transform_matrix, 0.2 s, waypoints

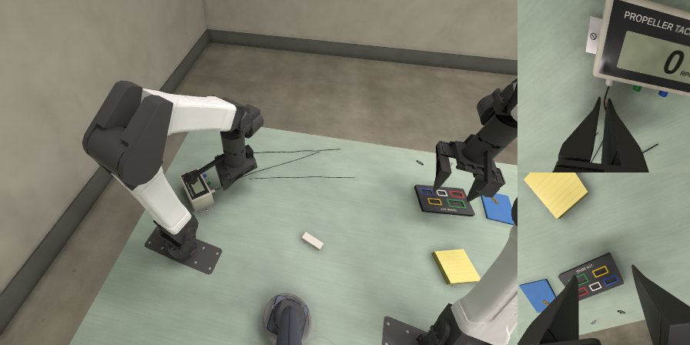R 397 -293 118, -6 2 -100, -4 100 3, 75. L 256 274 35, -1 0 -100, 61 79 -1, 10. Camera -91 28 638, 57 23 -79, 37 -93 0
right matrix: -0.997 -0.038 -0.060 0.397 -0.039 0.999 0.023 -0.293 0.059 0.026 -0.998 0.118; gripper: 0.075
left matrix: -0.789 0.614 -0.009 0.256 0.614 0.790 -0.002 0.274 0.006 -0.007 -1.000 0.035; gripper: 0.010

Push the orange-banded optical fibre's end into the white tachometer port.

right matrix: -0.997 -0.038 -0.060 0.397 -0.039 0.999 0.024 -0.293 0.059 0.026 -0.998 0.118
left matrix: -0.789 0.614 -0.027 0.252 0.614 0.789 0.002 0.275 0.023 -0.015 -1.000 0.036; gripper: 0.034
